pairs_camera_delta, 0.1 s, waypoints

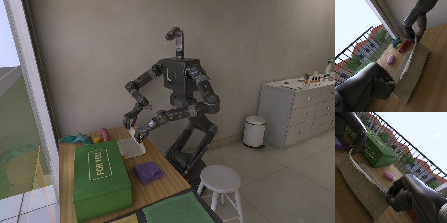R -272 119 1447, -16 98 15, -64 2 -77, 1, tips 16 41 123, 21 57 125, 4 57 124, -12 53 122, -28 55 109. L -169 184 1275, -18 91 37, 98 22 -5, 0, tips 14 -45 121, 18 -56 126, 3 -54 123, -12 -49 122, -27 -51 109. Base. Camera 1419, -1 -94 -35

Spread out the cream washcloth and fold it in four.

R: position x=-18 y=+8 z=-6 rotation rx=+1.0 ry=-0.1 rz=-0.9 grip=-1 thumb thumb_x=+0 thumb_y=+10 thumb_z=-4 index index_x=-1 index_y=-7 index_z=-2 middle middle_x=+0 middle_y=-1 middle_z=+0 ring ring_x=+0 ring_y=+1 ring_z=+0 little little_x=+0 little_y=+0 little_z=+0 | L: position x=-16 y=+8 z=-7 rotation rx=-0.5 ry=-2.0 rz=+0.4 thumb thumb_x=+4 thumb_y=-22 thumb_z=-11 index index_x=+2 index_y=+18 index_z=-8 middle middle_x=+1 middle_y=+4 middle_z=-2 ring ring_x=+0 ring_y=+0 ring_z=+0 little little_x=+0 little_y=-1 little_z=+0 | base forward=+0 left=+0 turn_left=+0.0
